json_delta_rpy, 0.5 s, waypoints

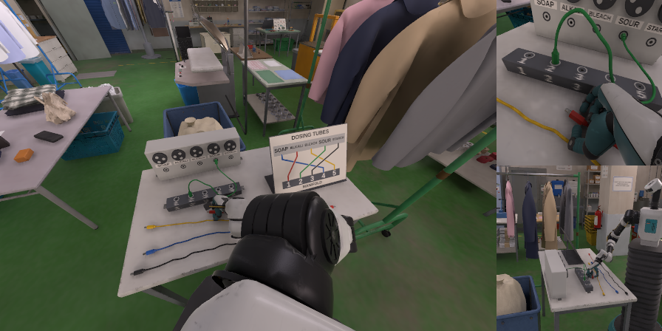R 318 -372 820, 35 29 -89, 61 -80 -2, 13, tips 17 27 107, 17 67 108, 6 44 73, -10 41 64, -21 39 59. Base. Head -67 45. Camera 25 -80 1514, 27 -65 -71, -92 -39 1

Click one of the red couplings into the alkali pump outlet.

{"arm": {"position": {"x": -2.3, "y": -0.7, "z": -6.5}, "grip": 0.11, "thumb": {"thumb_x": 0.0, "thumb_y": 2.0, "thumb_z": -0.6}, "index": {"index_x": 0.1, "index_y": -1.6, "index_z": 0.0}, "middle": {"middle_x": -0.1, "middle_y": -0.9, "middle_z": 1.2}, "ring": {"ring_x": -0.1, "ring_y": -0.9, "ring_z": 1.7}, "little": {"little_x": 0.4, "little_y": 0.1, "little_z": 0.2}}, "base": {"forward": -0.1, "left": -0.1, "turn_left": 0.0}}
